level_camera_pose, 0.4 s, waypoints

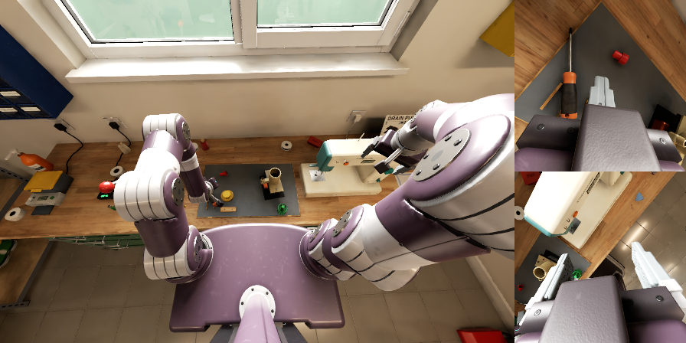R 390 445 306, 20 95 25, 77 0 -64, 91. L -226 759 386, -6 80 59, 83 -29 47, 0. Base. Camera 885, 0 86 52, 100 0 0
R597611327520595525577500436091 L443690346494580559583471547000 B500500500

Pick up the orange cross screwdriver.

L442692346496592540582481553022 B499501500
